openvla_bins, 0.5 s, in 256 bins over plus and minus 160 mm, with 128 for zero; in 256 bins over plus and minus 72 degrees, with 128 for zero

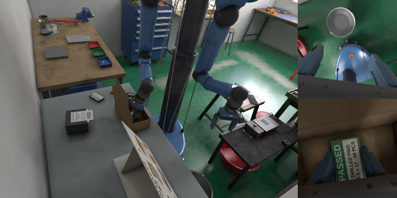R -118 106 1105, -49 78 40, -45 -61 65, 56. L 394 156 985, -15 80 57, -99 -13 -8, 94. Base. Camera 1621, 11 -76 -64

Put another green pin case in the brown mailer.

129 123 124 128 128 128 183 128 128 128 128 128 128 255 128 128 128
